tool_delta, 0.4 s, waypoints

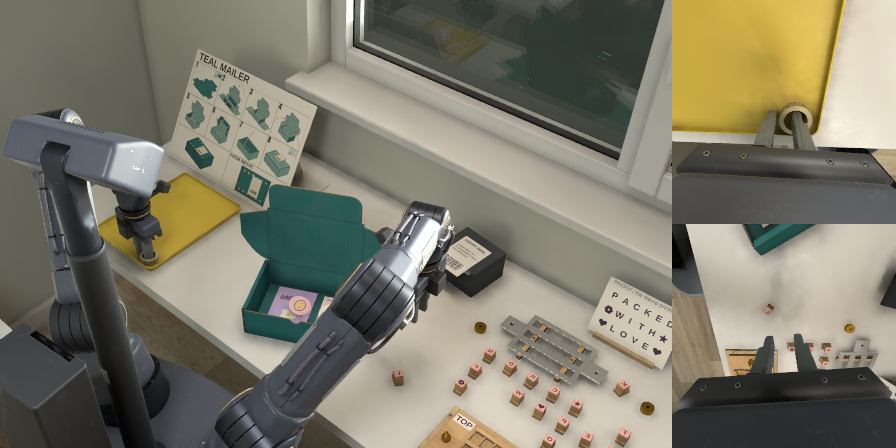R 156 1160 1057, 0 100 0, 57 0 82, 26. L -449 1324 1390, 0 100 0, 73 0 -69, 21. Base. Camera 1343, 0 66 75, 100 0 0

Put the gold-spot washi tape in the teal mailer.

R500500500 L500500500500500500487 B500500500
